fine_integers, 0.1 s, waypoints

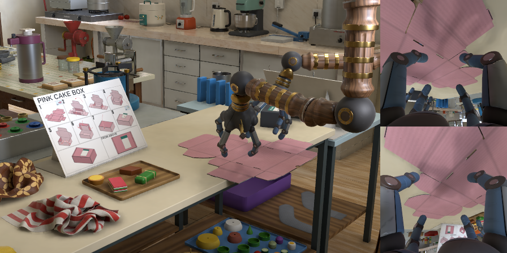R 597 -98 82, 17 36 -92, 1 93 37, 157, tips 0 -89 179, 88 0 179, 0 88 179, -88 0 179. L 548 143 85, 31 -32 -89, 5 94 -32, 111, tips 0 65 179, 65 0 179, 0 -65 179, -65 0 179. Base. Camera -624 1670 734, 65 -70 -29, -74 -68 0
59730,-9803,8191,575,29227,5585,15733,0,-8924,17894,8782,2,17888,2,8769,17909,-8774,2,17891,54808,14333,8500,-21,27827,-4761,11054,0,6529,17874,6478,-1,17878,-4,-6485,17874,-6487,1,17874,0,0,0

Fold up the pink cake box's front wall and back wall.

60410,-10035,6987,5376,29842,3169,15674,0,-8798,17896,8770,2,17851,2,8728,17832,-8764,4,17854,45765,11079,9585,-130,25766,-2006,11030,0,6604,17903,6503,0,17918,0,-6430,17913,-6427,0,17913,-21,2,-1
